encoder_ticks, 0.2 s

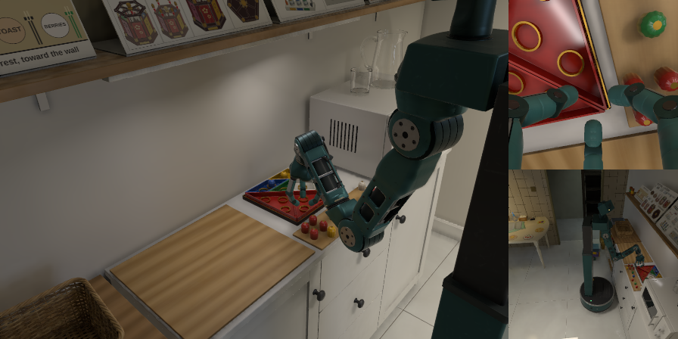R joints 5 16 119 -22 -96 -157, 485 -78 876, 5 -3 -100, -79 61 -6, 34, tips 0 -26 152, 22 13 153, -22 13 152. Torso joints 626. Base. Camera -306 685 1568, 71 -52 -47, -60 -80 -4
2102,2234,3397,1800,955,263,34,0,-26,152,22,13,153,-22,13,152,626,0,0,2048

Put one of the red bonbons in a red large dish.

2051,2152,3516,1765,879,284,34,0,-26,152,22,12,153,-23,12,152,626,0,0,2048
